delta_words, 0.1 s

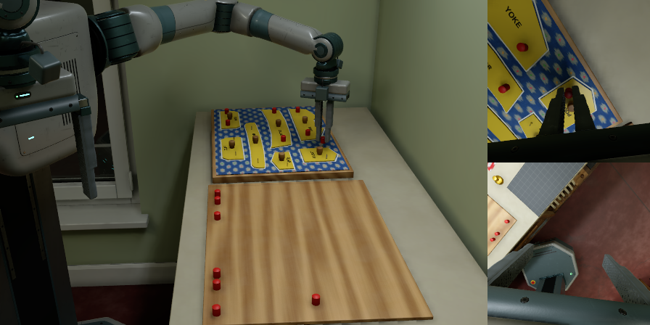R -270 346 627, 0 100 0, -79 0 -61, 128. L 219 612 1481, 1 100 0, 93 -1 -37, 14. Base. Camera 677, -1 42 91, 100 2 0

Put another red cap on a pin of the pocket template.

R right 0 L left 1 down 6 near 1 close 14 B500500500
